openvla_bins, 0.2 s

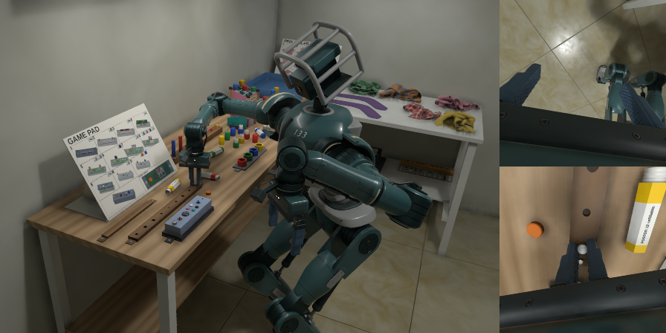R -206 60 1690, -4 89 45, -100 -8 6, 13. L 80 160 1043, -5 90 44, -37 -43 82, 110. Base. Camera 838, 5 -90 -44

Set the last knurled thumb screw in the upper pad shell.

129 116 121 128 123 126 0 128 128 128 128 128 128 255 128 128 128
